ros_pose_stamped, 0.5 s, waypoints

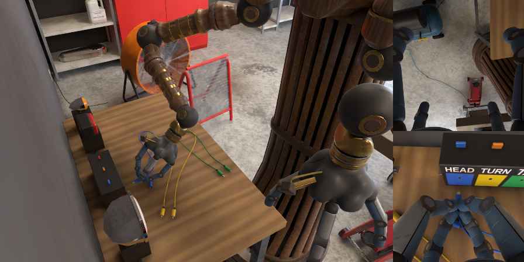R 622 -210 60, 71 -6 -70, -55 -66 -51, 6, tips 0 -13 177, 12 -1 176, 2 13 178, -12 -2 178. L 468 385 355, -1 0 -100, 46 -89 0, 195, tips 0 110 179, 110 0 179, 0 -110 179, -110 0 179. Camera 889 531 898, -44 -63 -63, -81 58 -1
right_pose: {position: {x: 0.6218, y: -0.2098, z: 0.0604}, orientation: {x: -0.835, y: 0.389, z: -0.365, w: 0.136}}
right_gripper: {position: 0.0061}
right_thumb: {thumb_x: 0.0000, thumb_y: -0.0129, thumb_z: 0.1771}
right_index: {index_x: 0.0116, index_y: -0.0005, index_z: 0.1763}
right_middle: {middle_x: 0.0019, middle_y: 0.0128, middle_z: 0.1781}
right_ring: {ring_x: -0.0122, ring_y: -0.0018, ring_z: 0.1778}
left_pose: {position: {x: 0.4679, y: 0.3851, z: 0.3550}, orientation: {x: -0.971, y: -0.237, z: 0.003, w: 0.002}}
left_gripper: {position: 0.1954}
left_thumb: {thumb_x: 0.0000, thumb_y: 0.1098, thumb_z: 0.1788}
left_index: {index_x: 0.1098, index_y: 0.0000, index_z: 0.1788}
left_middle: {middle_x: 0.0000, middle_y: -0.1098, middle_z: 0.1788}
left_ring: {ring_x: -0.1098, ring_y: 0.0000, ring_z: 0.1788}

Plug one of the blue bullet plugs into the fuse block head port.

right_pose: {position: {x: 0.6251, y: -0.2093, z: 0.0607}, orientation: {x: -0.834, y: 0.392, z: -0.365, w: 0.134}}
right_gripper: {position: 0.0000}
right_thumb: {thumb_x: 0.0000, thumb_y: -0.0107, thumb_z: 0.1760}
right_index: {index_x: 0.0079, index_y: -0.0004, index_z: 0.1743}
right_middle: {middle_x: -0.0001, middle_y: 0.0059, middle_z: 0.1746}
right_ring: {ring_x: -0.0063, ring_y: -0.0002, ring_z: 0.1743}
left_pose: {position: {x: 0.4677, y: 0.3850, z: 0.3551}, orientation: {x: -0.971, y: -0.237, z: 0.002, w: 0.001}}
